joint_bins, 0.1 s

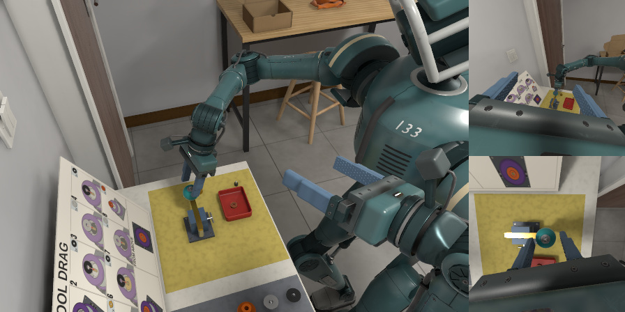R joints 70 44 -71 105 -116 87 44, 510 -183 103, 30 3 -95, 23 -97 4, 50. L joints 52 26 17 128 -84 94 -18, 368 173 461, 42 -90 -11, -86 -35 -38, 110. Torso joints 343. Base. Camera 577 486 841, -19 -69 -69, -96 29 -2

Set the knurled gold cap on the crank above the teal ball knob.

133 130 129 127 137 135 113 104 128 128 128 128 128 128 128 255 128 128 128 128
